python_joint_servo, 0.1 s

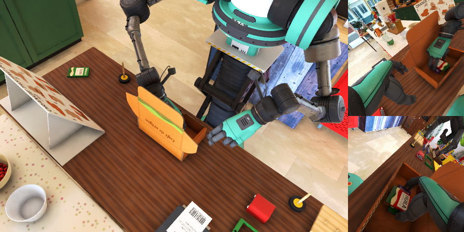R joints 67 36 -83 91 94 -52 -42, 445 -9 932, 0 2 -100, 4 100 2, 74, tips 15 -1 124, 24 89 126, 6 88 126, -10 41 60, -22 40 54. L joints 18 38 -7 123 57 -87 16, 436 180 1063, -10 -24 -97, -93 36 1, 72, tips 15 -3 124, 24 -90 126, 6 -90 125, -10 -40 66, -21 -39 59. Torso joints 359. Base. Camera 913 310 1750, -50 -34 -80, -63 78 6
right.servo_j([1.161, 0.628, -1.451, 1.593, 1.649, -0.902, -0.737])
right.gripper.move(0.074)
right.move_thumb(0.015, -0.001, 0.124)
right.move_index(0.024, 0.089, 0.126)
right.move_middle(0.006, 0.088, 0.126)
right.move_ring(-0.010, 0.041, 0.060)
right.move_little(-0.022, 0.040, 0.054)
left.servo_j([0.323, 0.664, -0.115, 2.140, 0.988, -1.527, 0.282])
left.gripper.move(0.072)
left.move_thumb(0.015, -0.003, 0.124)
left.move_index(0.024, -0.090, 0.126)
left.move_middle(0.006, -0.090, 0.125)
left.move_ring(-0.010, -0.040, 0.066)
left.move_little(-0.021, -0.039, 0.059)
torso.move(0.359)
base.move(0.000, 0.000, 0.000)

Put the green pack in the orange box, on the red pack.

right.servo_j([1.177, 0.637, -1.443, 1.614, 1.652, -0.919, -0.718])
right.gripper.move(0.072)
right.move_thumb(0.015, 0.003, 0.124)
right.move_index(0.024, 0.091, 0.125)
right.move_middle(0.006, 0.090, 0.125)
right.move_ring(-0.010, 0.039, 0.064)
right.move_little(-0.021, 0.039, 0.058)
left.move_middle(0.006, -0.091, 0.125)
